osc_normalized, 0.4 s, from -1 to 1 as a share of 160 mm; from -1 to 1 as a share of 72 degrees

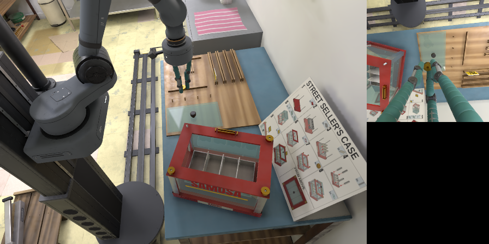R 431 195 244, -1 0 -100, -60 80 1, 22. Base. Camera 441 -501 875, -3 63 -77, 99 -8 -10

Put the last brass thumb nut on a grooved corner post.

[0.000, 0.000, 0.000, 0.000, 0.000, 0.000, 1.00, 0.000, -0.097, 0.000]
